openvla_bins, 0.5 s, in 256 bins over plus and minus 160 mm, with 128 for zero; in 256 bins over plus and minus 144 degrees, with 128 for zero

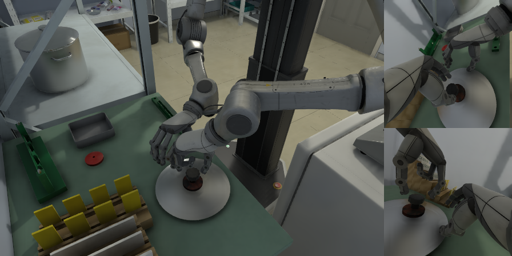R -57 91 788, -16 98 12, -73 -4 -68, 61, tips 12 12 134, 25 90 136, 6 89 135, -11 90 131. L 0 102 715, 1 76 65, 97 14 -18, 47, tips 13 -19 134, 25 -82 135, 6 -83 135, -11 -44 69. Base. Camera 1476, 0 -75 -66

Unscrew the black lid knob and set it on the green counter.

128 128 128 128 128 128 169 128 128 128 128 128 128 128 128 128 128 128 128 129 128 129 128 165 160 114 128 128 128 128 128 128 128 128 128 128 128 128 128 128 128
